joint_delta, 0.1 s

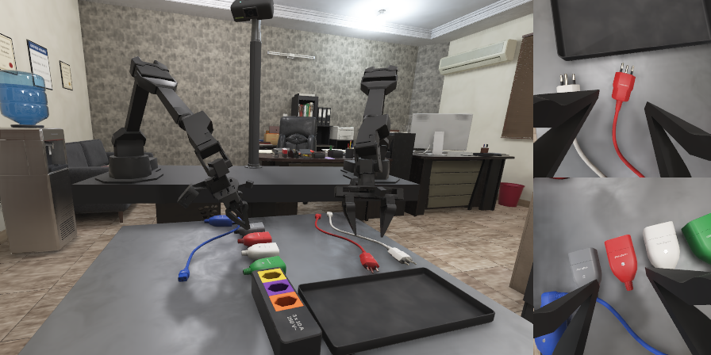R joints 41 40 86 30 44 105, 412 -69 65, -5 42 -91, 99 10 -1, 56. L joints 33 31 100 163 -28 30, 498 216 69, 38 -9 -92, -27 -96 -2, 55. Camera 994 -90 296, -97 13 -20, 12 99 3

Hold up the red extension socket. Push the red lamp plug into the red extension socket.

R500504493498503502500 L499505493515494491499
